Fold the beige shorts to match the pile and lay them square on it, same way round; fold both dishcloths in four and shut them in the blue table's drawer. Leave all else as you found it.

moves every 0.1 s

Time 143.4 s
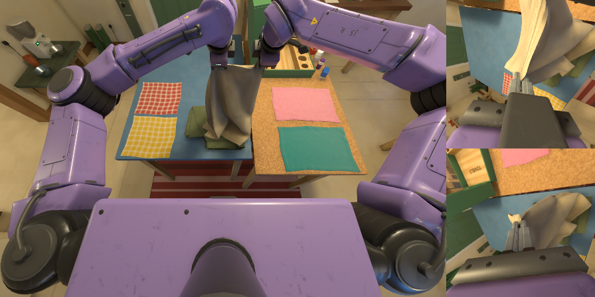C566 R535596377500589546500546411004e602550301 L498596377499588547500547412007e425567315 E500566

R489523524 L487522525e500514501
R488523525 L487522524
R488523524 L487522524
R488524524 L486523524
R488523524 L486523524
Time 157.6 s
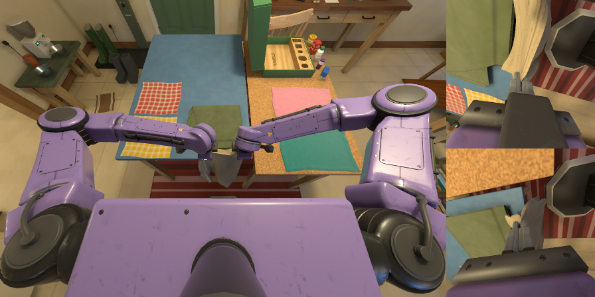C566 R521656319499598520500520402004e599571307 L485657319500598520500520402007e403586306 E500566

R500501529505500499500 L498501530505500500500e502496501
R500500529505500499500 L499500530505500501500e500498501
R500499530506500500500 L499498530506500501500
R500499531506500500500 L498498531506499500500
R500497532506501500500 L498497532506499500500
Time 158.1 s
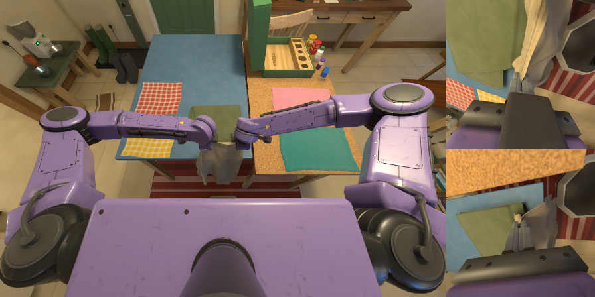C566 R521657330499597526500526403004e598571308 L485657330499597526500526403007e404586306 E500566

R500496532506501500500 L498496532506500500500
R500495531506500500500 L498495531506500500500e502495502
R500495529506500500500 L498494530506500500500e501497501
R501494526505500499500 L499494526505500500500e501498501
R501494523505501499500 L499494523505500501500
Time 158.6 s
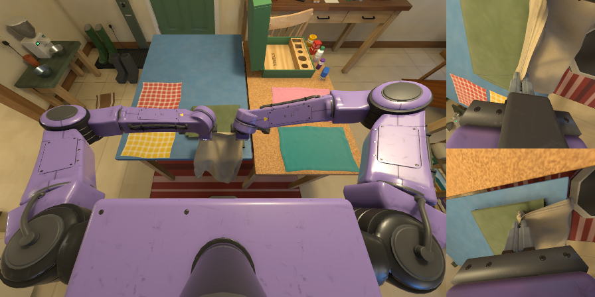C566 R521654343500594534500534406004e596570308 L484654343500594534500534406007e404585307 E500566

R501495518 L499495518504500501500
R500496514503500500500 L498496514
L499498508502499500500
hold
R501499502 L499500502
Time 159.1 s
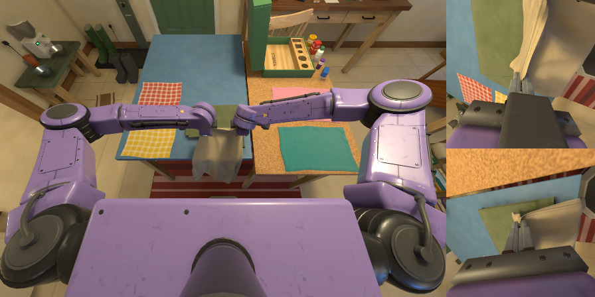C566 R521653347500593537500537407004e596570309 L484653347499593536500536407007e405585307 E500566

L499500501501500500500
hold
hold
hold
hold
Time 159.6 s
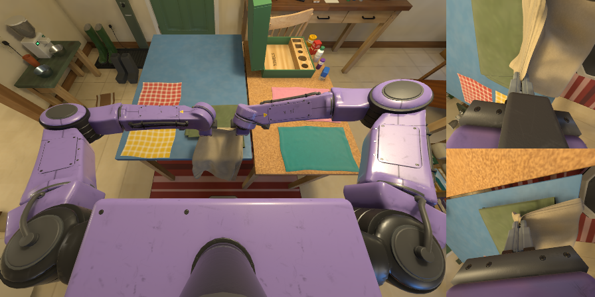C566 R521653347500593537500537407004e596569309 L484653347500593537500537407007e405585307 E500566

hold
hold
hold
hold
hold
